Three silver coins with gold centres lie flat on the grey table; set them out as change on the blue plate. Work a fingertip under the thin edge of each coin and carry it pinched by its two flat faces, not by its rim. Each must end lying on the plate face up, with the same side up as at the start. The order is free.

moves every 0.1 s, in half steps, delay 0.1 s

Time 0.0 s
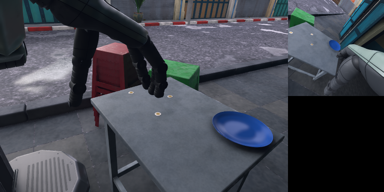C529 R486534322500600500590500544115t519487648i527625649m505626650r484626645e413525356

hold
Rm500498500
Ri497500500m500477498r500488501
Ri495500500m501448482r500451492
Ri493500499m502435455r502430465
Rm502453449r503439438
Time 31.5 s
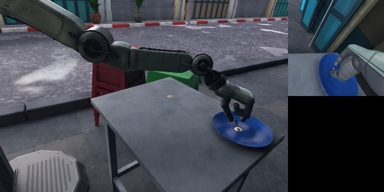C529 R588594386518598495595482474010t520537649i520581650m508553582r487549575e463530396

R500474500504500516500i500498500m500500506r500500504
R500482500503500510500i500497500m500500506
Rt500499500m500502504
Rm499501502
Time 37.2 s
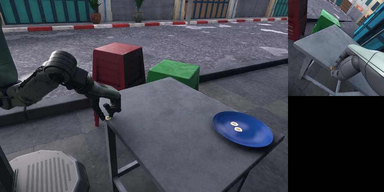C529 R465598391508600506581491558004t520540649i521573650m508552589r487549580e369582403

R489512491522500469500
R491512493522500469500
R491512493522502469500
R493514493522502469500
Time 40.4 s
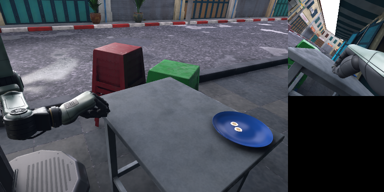C529 R466592389559570539559429538000t520552647i522568650m508553581r487550571e360580415

R575456488499520508500t502512496i502487495m500501498r500501498
R585468486497524510500t502513495i502486495m500501498
R589482486497526510500t502514494i503485494
R591490487497524510500t502515494i503484494m500500498r500500499
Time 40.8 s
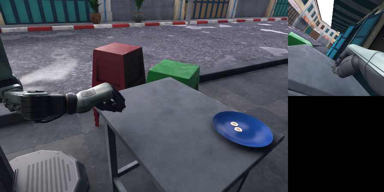C529 R484586386559576529571435528000t520552647i522568650m508554579r487551570e364581407

R597496485497522508500t502516494i503483494m500500498r500501498
R601498484497522508500
R601500484499522508500
R601498484499520508500
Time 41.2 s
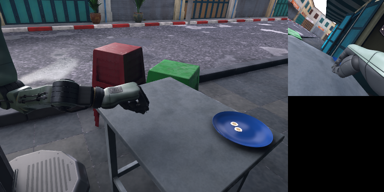C529 R505585382556581519579441517000t520553647i522568650m508554577r487552568e377582399

R600498482497520508500
R600500482497522508500
R601500484497522508500
R601498484497520508500
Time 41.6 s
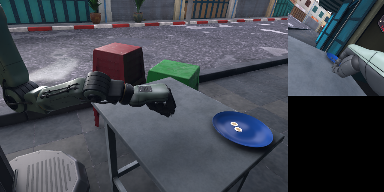C529 R527585378552585510585447505000t520553647i522568650m508554577r487552568e395579393

R601498484497520508500
R600500482497520508500
R600500482495522511500t503516494i502483493m500500499
R599500484495524511500
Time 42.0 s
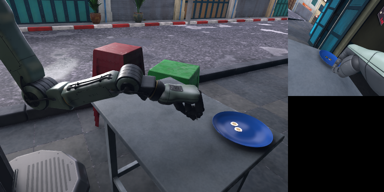C529 R549585374546589501589454493000t520553647i522568650m508554577r487552568e416572390

R595502487497524510500
R591508485497518508500
R587514484497512506500
R577520485499510504500
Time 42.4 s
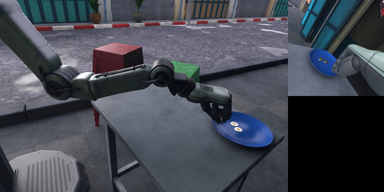C529 R570587371539592494590460481000t520553648i522568650m508554576r487552568e435560390

R567522489498508502500
R559522490498508502500
R549520489498508502500
R537516491498506502500
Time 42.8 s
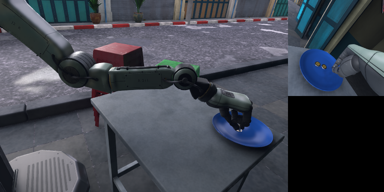C529 R583592369537593491589462476000t520553648i522568650m508554576r487552568e449548389

R520510495
hold
hold
hold
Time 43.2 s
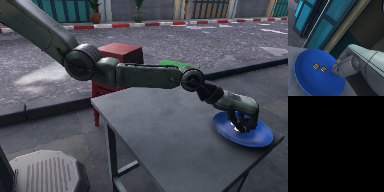C529 R585593368536593490589463475000t520553648i522568650m508554576r487552568e452545389

R500508500
R500514500
R498512500
R498510500
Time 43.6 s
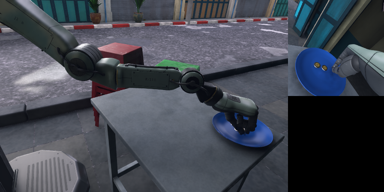C529 R585595368536593490589463475000t520553648i522568650m508554576r487552568e452545389

R500508500t504516493i503483493
hold
R500502500
hold
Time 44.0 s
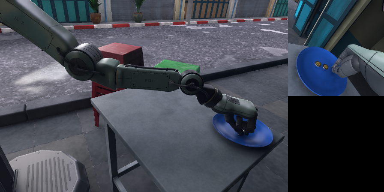C529 R585596368536593490589463475000t520553647i522568650m508554576r487552568e452544389

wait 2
R500498500t502508497i501491497
Rt500501500i500499500
R500496500500500502500t500499500i500501500
R500494500501500504500
R500494500501500508500t500499499i500501499
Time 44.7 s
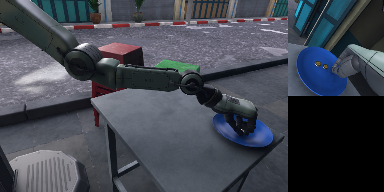C529 R585596368535593490590464475000t520551648i522570650m508554576r487552568e452544389

R500494500504500512500
R500494500504500516500t500495500i499505500m500500501r500500501
R500494500504500518500t500485501i498510500m500501504r500498505
R500492500504500518500m500500506r500497508
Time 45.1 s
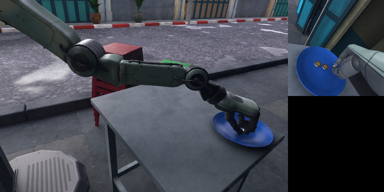C529 R585595368526596493593473474000t520548647i521572650m508554576r487552568e457538388

R498488500506500517500i500505500m500499509r500497508
R498480500506500517500t500496501i500500501r500499506
R498470500504500518500m500501504r500500504
R498458500i500498500m500500503
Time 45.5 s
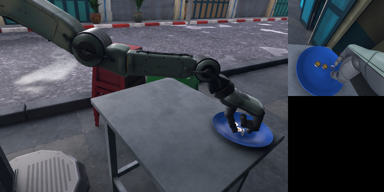C529 R584592369515599496595485474012t520535648i521580650m508553585r487548577e461531387

R496446501
R486438504r500500501
R477432507m500500502
R467436509500500502500
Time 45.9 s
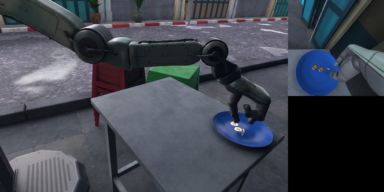C529 R583581369511599497596489474011t520535649i521578650m508553588r487549579e461530387

R461442511
R465456511
R473470508
R485486506
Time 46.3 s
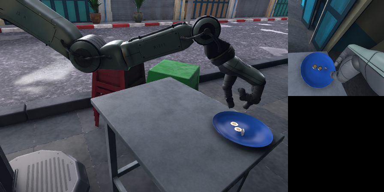C529 R574567371511599497596489473011t520535649i521578650m508553589r487549580e456539388

R496496503
hold
hold
R512514498500498498500
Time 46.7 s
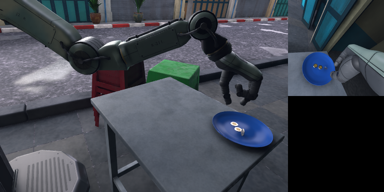C529 R573567371510599497596490474011t520535649i521578650m508553589r487549580e456539388

R524530497499498494500
R535548493499498490500
R541560490496498488500
R539568491496496488500
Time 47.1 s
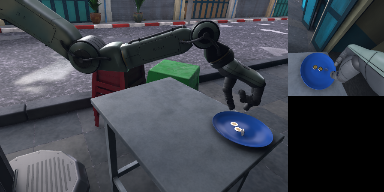C529 R579574370515599497596485475011t520535649i521578650m508553589r487549580e457537388

R531572494499496490500
R520566495
R510558499499500496500
R504540499
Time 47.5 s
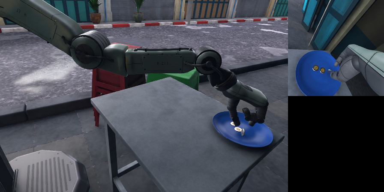C529 R585588369519598496595481477011t520535649i521578650m508553589r487549580e459533387

R500524500
R500510500
hold
R500500500
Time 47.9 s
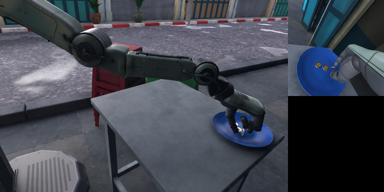C529 R586594369520598496595479477011t520535649i521578650m508553589r487549580e460532387

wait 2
R496500501
R490500501
R488500502
R490500501
